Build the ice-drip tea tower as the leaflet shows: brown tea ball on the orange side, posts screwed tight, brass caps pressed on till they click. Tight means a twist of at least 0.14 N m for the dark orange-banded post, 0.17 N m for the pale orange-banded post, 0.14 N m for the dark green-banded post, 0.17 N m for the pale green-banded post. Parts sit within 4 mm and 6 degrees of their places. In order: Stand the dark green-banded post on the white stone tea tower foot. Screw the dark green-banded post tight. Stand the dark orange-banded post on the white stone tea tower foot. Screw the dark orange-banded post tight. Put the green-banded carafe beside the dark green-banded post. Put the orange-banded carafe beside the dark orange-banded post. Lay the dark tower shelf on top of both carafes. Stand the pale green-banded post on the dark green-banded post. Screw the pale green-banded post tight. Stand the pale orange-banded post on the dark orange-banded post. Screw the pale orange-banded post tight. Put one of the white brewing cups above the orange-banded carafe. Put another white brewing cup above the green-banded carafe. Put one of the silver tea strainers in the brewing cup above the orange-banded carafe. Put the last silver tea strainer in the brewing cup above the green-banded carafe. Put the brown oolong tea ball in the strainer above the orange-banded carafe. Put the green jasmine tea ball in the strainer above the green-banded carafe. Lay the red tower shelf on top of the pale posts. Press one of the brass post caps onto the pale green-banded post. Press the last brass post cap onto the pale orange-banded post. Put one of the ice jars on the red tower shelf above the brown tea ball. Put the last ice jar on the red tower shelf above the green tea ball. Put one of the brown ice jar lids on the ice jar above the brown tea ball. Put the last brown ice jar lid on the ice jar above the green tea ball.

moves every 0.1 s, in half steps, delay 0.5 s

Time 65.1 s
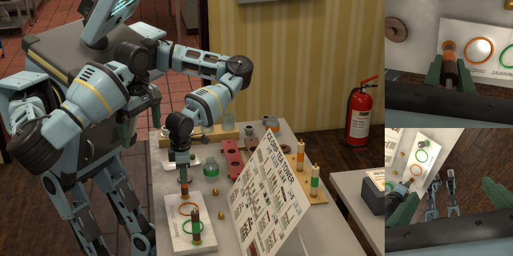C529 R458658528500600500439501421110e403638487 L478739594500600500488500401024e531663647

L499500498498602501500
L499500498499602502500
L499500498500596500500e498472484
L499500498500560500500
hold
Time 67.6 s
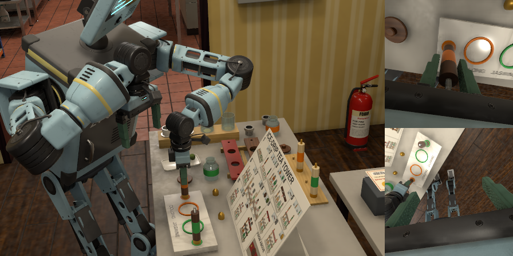C529 R458658528500600500439501421110e403638487 L478740594500600500527500404032e530667649

L500500500499396498500
L500500500499396498500
L500500500500396500500e493526510
L500502500500398500500
L500502500500398500500
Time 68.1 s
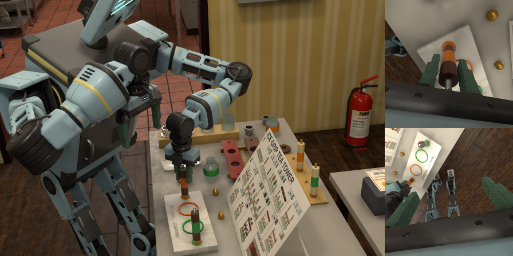C529 R458658528500600500439501421110e403638487 L478739594499600500595501469032e529674653

L498500501500406500486
L500500500502446499500
L500500500502494499500
L500500500500546500500e507480494
L500500500500584500500
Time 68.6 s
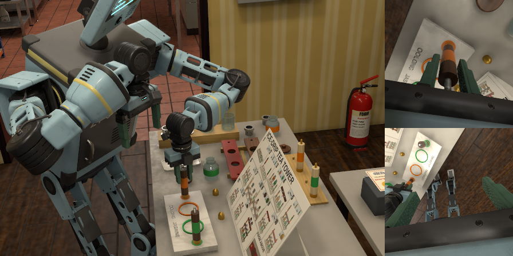C529 R458658528500600500439501421110e403638487 L478740594499600499578501563032e526683656

L500500500500600500490
L500500500500602500500
L500500500498602501500e511468488
L500500500498602501500
L500500500500602500500
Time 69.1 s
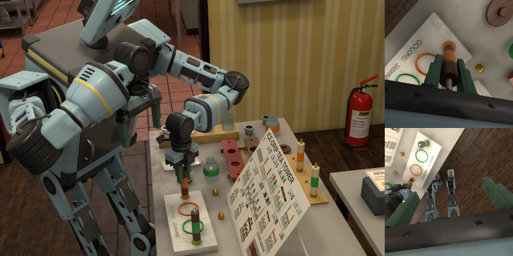C529 R458658528501600500439501421110e403638487 L478740594500600500584500555024e526682655

L500500500501602502500
L500500500499602502500
L500500500499602502500e506468490
L500500500501602502500
L500500500501602502500
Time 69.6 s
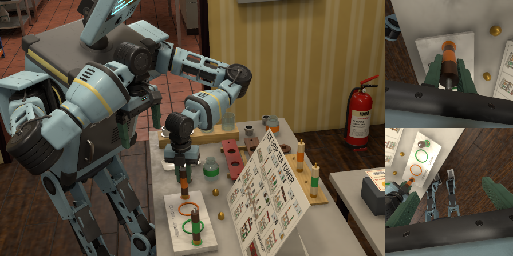C529 R458658528500600500439501421110e403638487 L478740594500600500592500462024e529674652

L500500500501602502500
L500500500501602502500
L500498500501600502500e503470487
L500498500501602502500
L499498498501602502500
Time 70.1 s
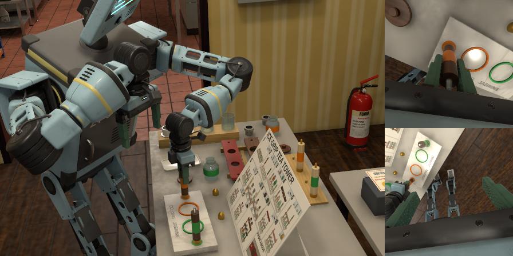C529 R458658528500600500439501421110e403638487 L478740594500600500520500402024e530666649

L499498498500602500500e500470485
L499498498500602500500
L499498498501600502500
L500498500501586502500
L500498500498570501500
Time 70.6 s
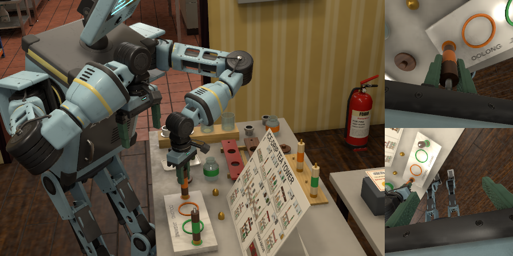C529 R458658528500600500439501421110e403638487 L478740594500600500430500429024e531659645

L500498500498562501500e497480490
L500500500499556502500
L500500500500534500500
hold
hold
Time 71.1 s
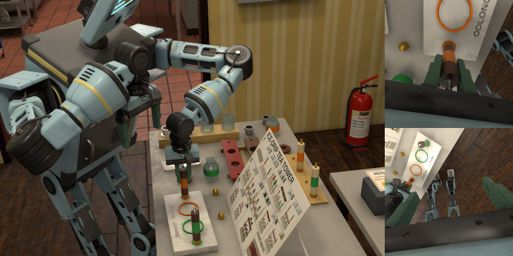C529 R458658528500600500439501421110e403638487 L478740594500600500400500504025e530653642

hold
L500500500501502502512
hold
hold
hold
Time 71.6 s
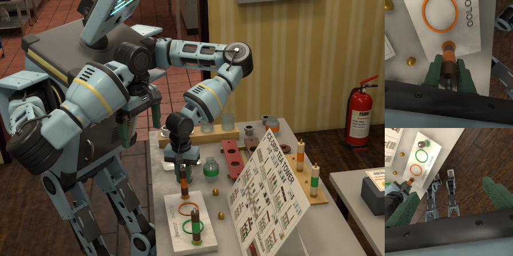C529 R458658528500600500439501421110e403638487 L478740594500600500404500529024e530651641

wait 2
L500480500499500498500
L501460502
L506438507498496501500
L514426519498492501530
L530438546500482500500
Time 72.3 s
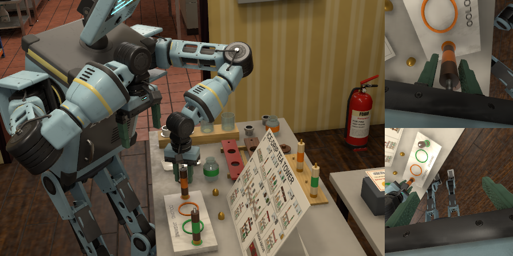C529 R458658528500600500439501421110e403638487 L478740594499600500405499530036e530651641

L544464568502472499500e514468600
L554486580502466499500e507486614
L554498582500466500500e501500627
L554512582500466500500e490514627
L551522579502466499500
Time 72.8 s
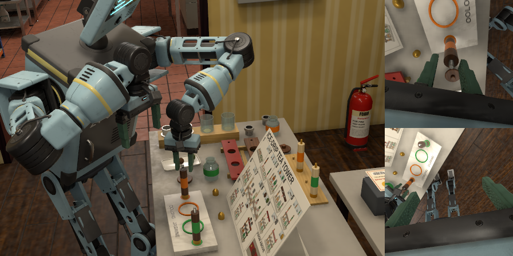C529 R458658528501600500439501421110e403638487 L481725597500600499403501526044e532641652

L547530572502470499500e475540611
L538538560500476500500
L525538539500484500500
L513532517502492499500
L504518505
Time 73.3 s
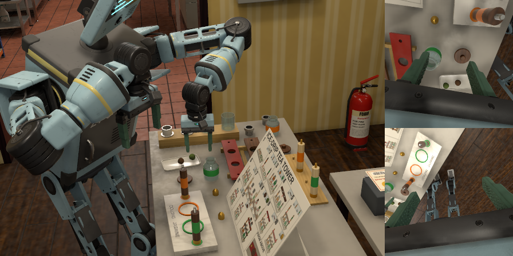C529 R458658528501600500439501421110e403638487 L495724619500600499400500494066e531641685

hold
L501500502
hold
L500504500
L499514498
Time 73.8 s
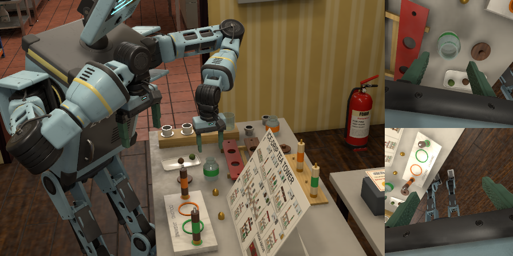C529 R458658528501600500439501421110e403638487 L503733630500600500403500478066e527649698

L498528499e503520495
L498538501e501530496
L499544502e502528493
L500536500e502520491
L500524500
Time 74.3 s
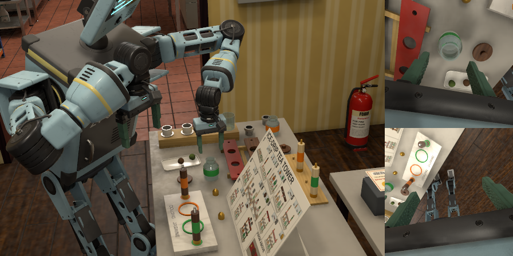C529 R458658528500600500439501421110e403638487 L503734630500600500403500478066e527649698

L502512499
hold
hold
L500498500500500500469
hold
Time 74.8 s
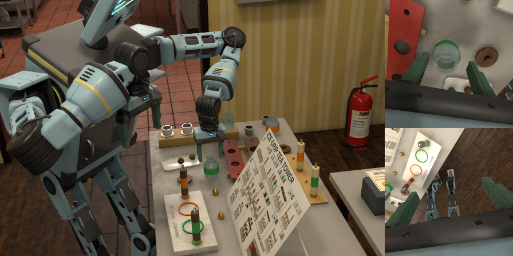C529 R458658528501600500439501421110e403638487 L503743630500600500403500478066e528655696

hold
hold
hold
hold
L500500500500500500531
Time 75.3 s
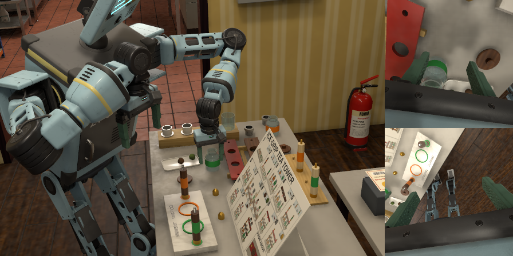C529 R458658528500600500439501421110e403638487 L503745630500600500403500478053e528656696

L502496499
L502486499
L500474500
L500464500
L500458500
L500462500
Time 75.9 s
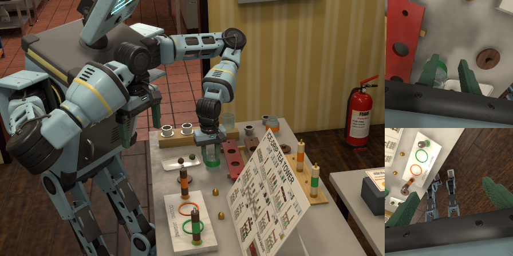C529 R458658528500600500439501421110e403638487 L503744630500600500403500478048e528655696

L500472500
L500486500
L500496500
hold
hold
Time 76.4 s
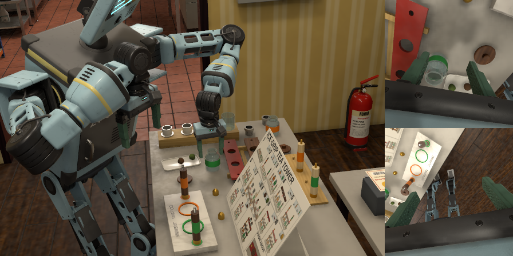C529 R458658528500600500439501421110e403638487 L503736631500600500403500478066e526652699

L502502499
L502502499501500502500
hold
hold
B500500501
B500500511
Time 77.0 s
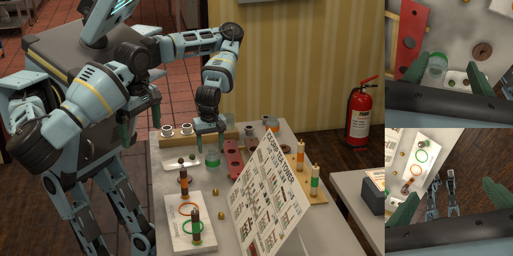C529 R458658528500600500439501421110e403638487 L503733630500600500403500478066e526651700

B499501528
L502500499 B498501543
B498502546
B499502540
B499501522
hold
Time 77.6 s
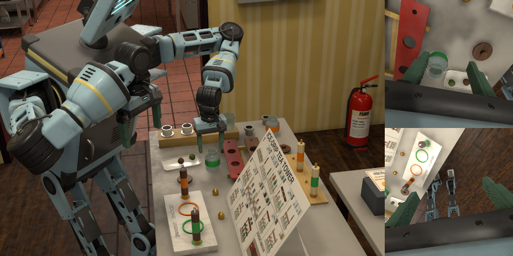C529 R460658529501600501441501419110e408638487 L503733633499600500403499475066e523651705

hold
hold
hold
L502500500
L510498499500498500500
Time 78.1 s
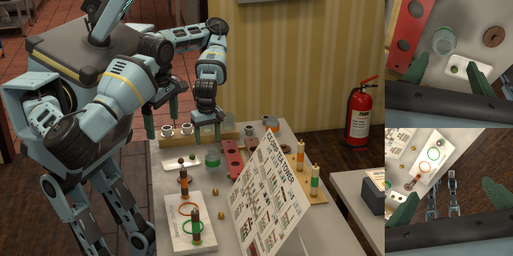C529 R472658539500600500452500412110e423638490 L501733647499600500407499463066e513651719

L518496498
L520500498500496498500
L518504498
hold
hold
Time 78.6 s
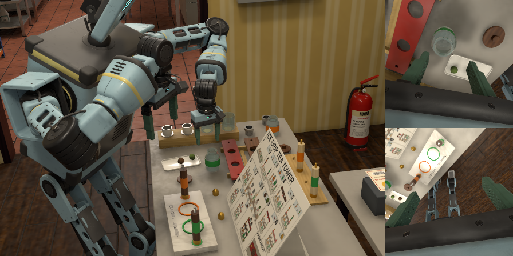C529 R471658538500600500452501412110e423638490 L501733646499600500407499463066e513651718

L500500500
hold
L500502500
L498514500
L498528500
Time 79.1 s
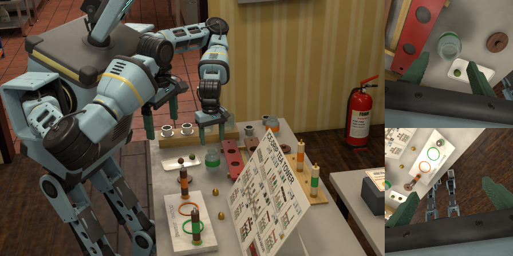C529 R471658538500600500452501412110e423638490 L505733646500600500408500461066e513651718

L498540500
L498544500
L500536500
L500524500
L500512500
hold
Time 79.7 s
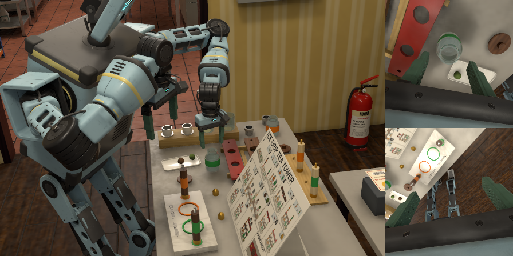C529 R471658538500600500452501412110e423638490 L505739646500600500408500461066e514653717

hold
L500500500500500502469
hold
hold
hold
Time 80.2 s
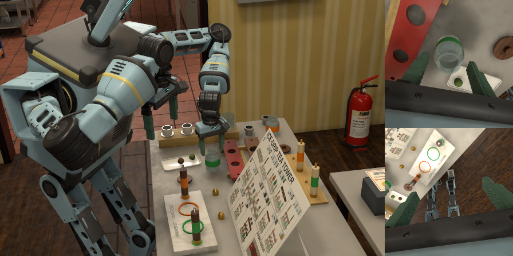C529 R471658538500600500452501412110e423638490 L505745646500600500408500461066e515656715

hold
hold
L500500500500500500492
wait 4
L500478500500500498500
L500454500
L500432500e492468515
L500422500e492462513
L500432498
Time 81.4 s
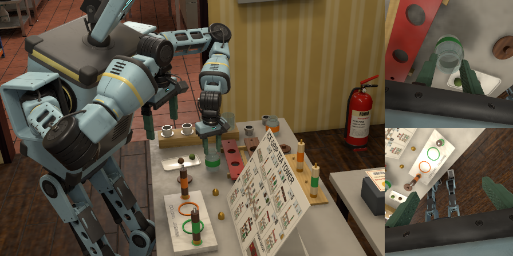C529 R471658538500600500452501412110e423638490 L505745646499600500408499461040e515656715

L500452498
L500476500
hold
hold
B500499499
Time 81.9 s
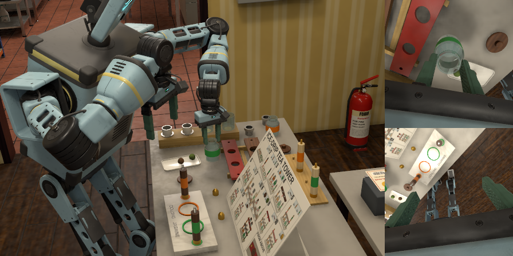C529 R471658538500600501452501412110e423638490 L505729646500600500408500461040e512648719

B504495494
B511488485
B518479475
B522473468
B523471465
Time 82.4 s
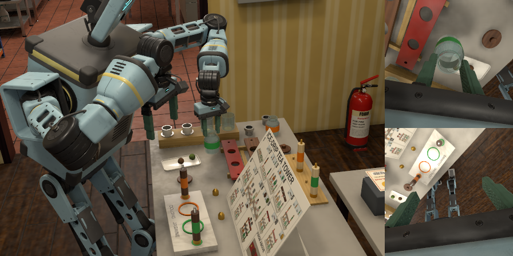C529 R471658538500600500452501412110e422638490 L505725646500600500408500461040e512647720

B522473467
B518478473
B512485482
hold
hold
